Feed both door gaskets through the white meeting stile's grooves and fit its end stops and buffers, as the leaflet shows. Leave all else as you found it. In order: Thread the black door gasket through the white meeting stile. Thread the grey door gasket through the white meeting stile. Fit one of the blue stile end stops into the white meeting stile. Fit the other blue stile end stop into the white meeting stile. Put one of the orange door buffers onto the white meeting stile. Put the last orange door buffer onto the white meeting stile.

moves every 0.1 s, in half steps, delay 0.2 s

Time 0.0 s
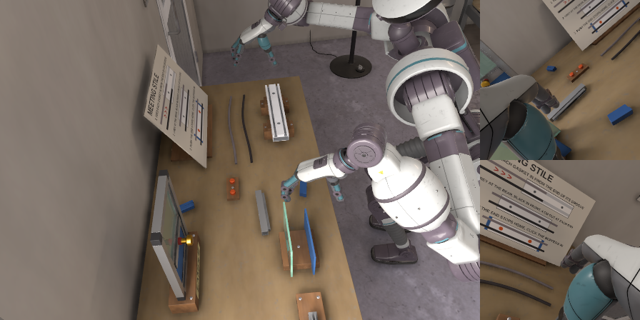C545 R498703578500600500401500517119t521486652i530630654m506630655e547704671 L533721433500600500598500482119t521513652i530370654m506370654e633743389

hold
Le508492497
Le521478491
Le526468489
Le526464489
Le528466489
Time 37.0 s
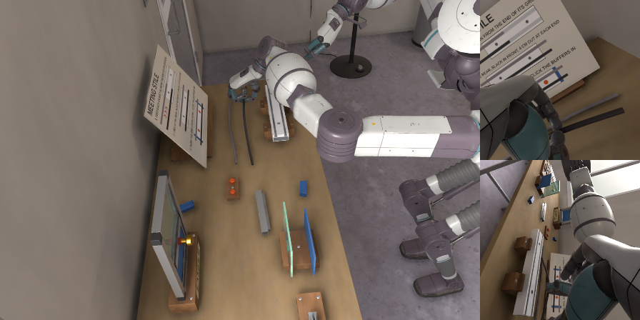C545 R546704584431572510470484406047t522511654i522604655m509555593e677679673 L485734560500600500600500508000t524454633i527432635m509444579e552687455

L522386455e508442458
Re498500499 L522384455e510440463
L523388451e512442462
L528392444e514442458
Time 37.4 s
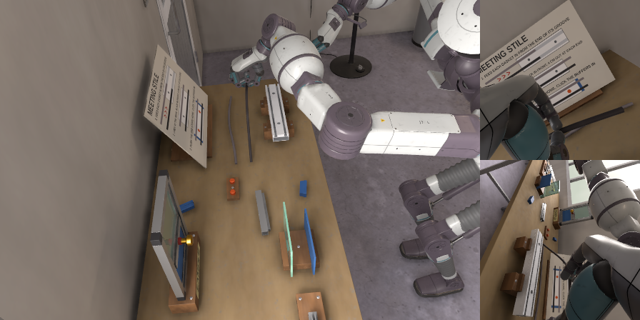C545 R546704584431572510470484406047t522511654i522604655m509555593e677680673 L489710551499600500600500508000t524454633i527432635m509444579e553675445

L538422424498496493500e515460439
L547448407501492487500e516470425
L552472393501488485500e525462407
L556496389499488485500e528476399
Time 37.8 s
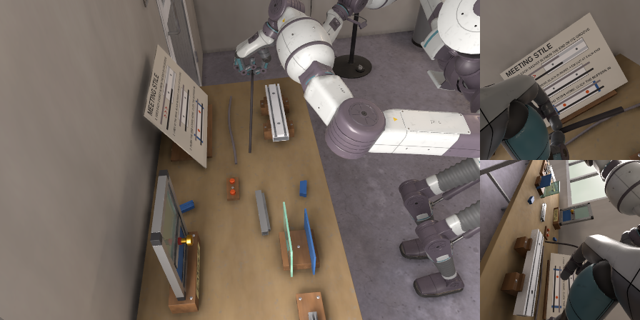C545 R546703584431572510470484406047t522511654i522604655m509555593e677680673 L497690537502600500600498509000t524454633i527432635m509444579e556664435

L556502389500488483500e529488402
L556504389500488483500e539480399
L556504389500486483500e544478401
L556504389500486483500e548484403
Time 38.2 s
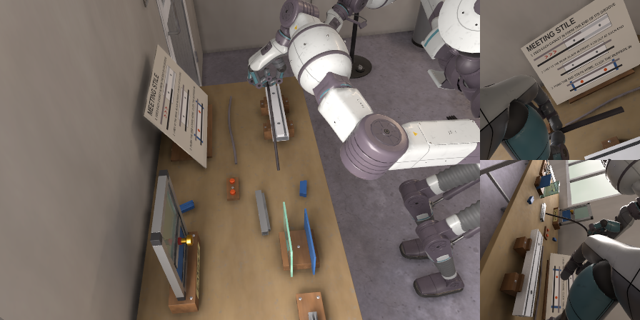C545 R546703584431572510470484406047t522511654i522604655m509555593e677679673 L509689514511599502598488518000t524454633i527432635m509444579e562659414

L556506389501488481500e556478406
L553506385499488480500e559482407
L549512384499490485500e558508405
L541524387499494491500e557526406
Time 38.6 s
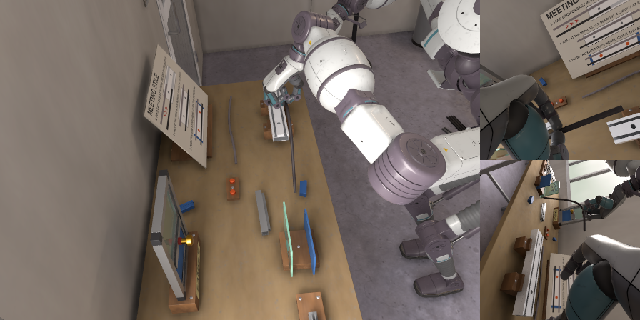C545 R546703584431572510470484406047t522511654i522604655m509555593e677679673 L521690491522597505594478527000t524454633i527432635m509444579e572655392

L529550402e551538419
L515576427e540544434
L500596478
L488604525
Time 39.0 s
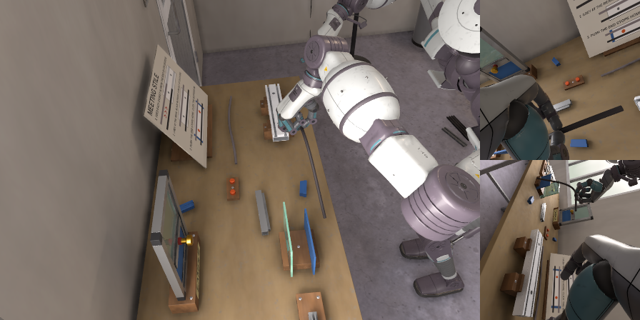C545 R546703584431572510470484406047t522511654i522604655m509555593e677679673 L530697469526596506592473530000t524454633i527432635m509444579e585659373

L483596545
L484584541e472530523
L484570530504504501500
L485564522508508501500
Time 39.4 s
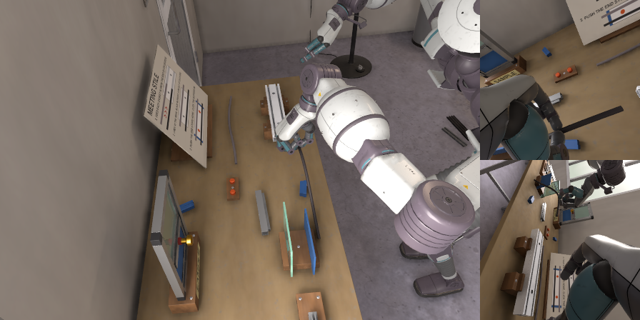C545 R546704584431572510470485406047t522511654i522604655m509555593e677679673 L527717473527596505591472530000t524454633i527432635m509444579e583669371

L483562517510510502500
L482564514510510502500e496560494
L484556513510508502500e498552495
L488542510507506503500e503532493
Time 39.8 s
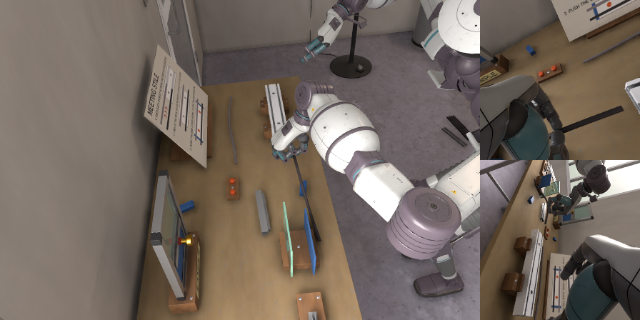C545 R546703584431572510470485406047t522511654i522604655m509555593e677679673 L524732478527596508593471523000t524454633i527432635m509444579e579677373

L492520505
hold
L502504501
L500500500
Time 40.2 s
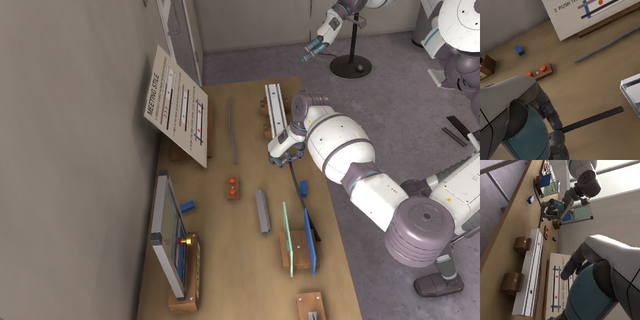C545 R546703584431572510470484406047t522511654i522604655m509555593e677678673 L522739480527596511594472519000t524454633i527432635m509444579e579684373

hold
L500498500
L502498505
L504496512
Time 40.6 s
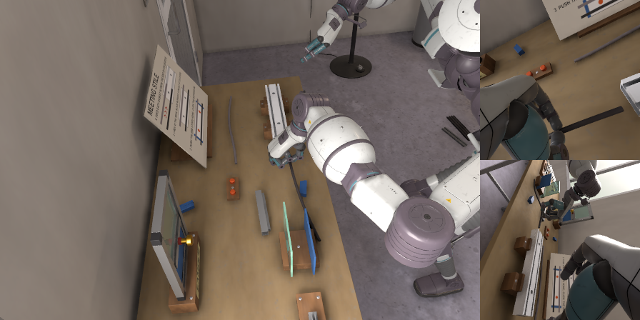C545 R546704584431572510470484406047t522511654i522604655m509555593e677678673 L522739480527596511594472519000t524454633i527432635m509444579e579684373

L503496514
L502498516
L501500515
L500500517
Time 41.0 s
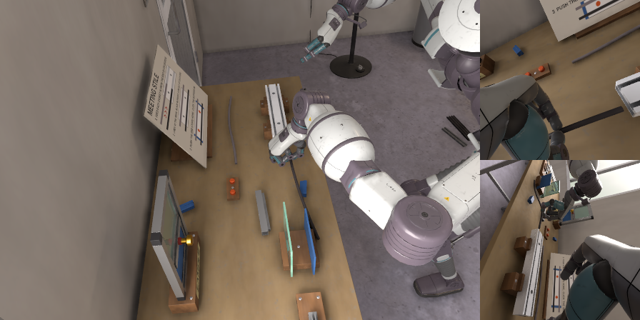C545 R546703584431572510470484406047t522511654i522604655m509555593e677678673 L522738482526596511594472519000t524454633i527432635m509444579e578684374

L498500516
L499500515
L501500515
L501500515
